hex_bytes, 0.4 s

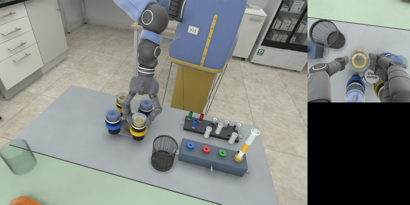R -9 526 526, -6 96 -28, -98 -1 19, 50, tips 0 -36 176, 15 36 178, -15 36 178. Base. Camera 1549, 6 64 76, 100 -9 0

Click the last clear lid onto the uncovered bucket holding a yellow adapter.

7B27F78D8800800800C53800800800800800800800800800800800800
